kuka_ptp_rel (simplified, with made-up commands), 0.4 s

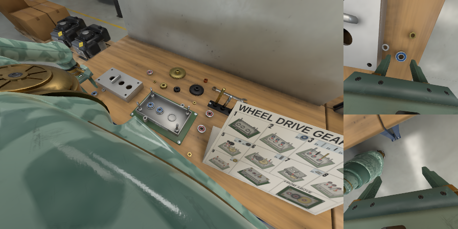R joints 170 38 108 132 30 10 -111, 120 -527 130, 0 -1 -100, 1 -100 1, 110. L joints 77 113 -109 88 118 -64 -95, 152 679 49, 0 -1 -100, -99 -13 0, 53. Torso joints 370. Base. Head 40 60. Camera 105 43 539, 38 32 -87, 64 -77 0

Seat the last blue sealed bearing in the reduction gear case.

L: PTP_REL {A1 0.47, A2 -1.83, A3 -3.62, A4 -1.51, A5 -0.29, A6 3.79, A7 -1.62}
